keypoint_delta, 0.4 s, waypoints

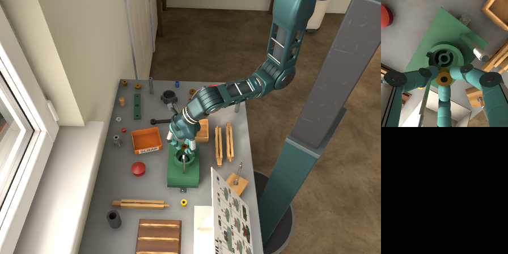R 2 888 635, -1 100 1, 100 1 5, 19, tips 0 -18 152, 15 9 152, -15 9 152. Base. Camera 1042, 2 78 63, 100 -3 0

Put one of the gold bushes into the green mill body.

R503543499511499502482499501t500506498i493496496m507496496 B500500500
